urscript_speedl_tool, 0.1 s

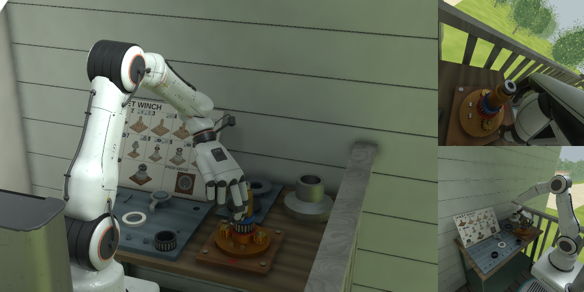R 26 817 1363, -1 100 -1, 54 -1 -84, 72, tips 21 20 177, 34 113 178, 9 113 178, -14 57 94, -31 56 84. Base. Camera 952, 0 42 91, 100 -1 0

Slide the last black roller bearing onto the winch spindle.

speedl(in_tool([-0.220, -0.156, 0.062, -0.02, 0.00, -0.49]), a=5)
rq_move(120)
set_thumb([0.000, 0.000, 0.000])
set_index([0.000, 0.000, 0.000])
set_middle([0.000, 0.000, 0.000])
set_ring([0.000, 0.000, 0.000])
set_little([0.000, 0.000, 0.000])
set_base([0.000, 0.000, 0.00])
